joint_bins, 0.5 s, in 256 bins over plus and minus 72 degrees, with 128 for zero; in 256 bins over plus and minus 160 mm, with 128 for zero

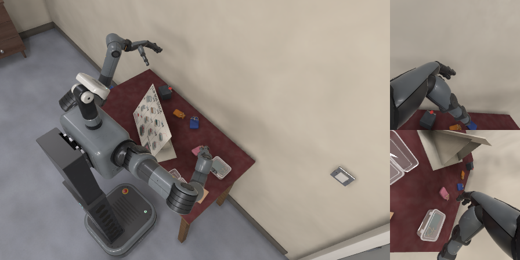R joints 49 119 -96 131 -5 0 31, 441 -377 200, 47 -34 -81, 39 91 -16, 96, tips 17 -25 116, 30 118 115, 6 121 116, -19 120 113. L joints 31 27 13 128 51 -91 57, 572 199 507, 25 -75 -62, -97 -19 -16, 96, tips 17 13 122, 29 -106 123, 6 -107 125, -18 -107 121. Torso joints 746. Base. Camera -212 -679 1476, 48 32 -81, 66 -74 10

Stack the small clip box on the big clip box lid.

124 125 137 112 103 183 120 255 128 128 128 128 129 128 128 128 128 128 128 128 128 128 128 128 128 128 128 255 128 128 128 128 128 128 128 128 128 128 128 128 128 128 128 128
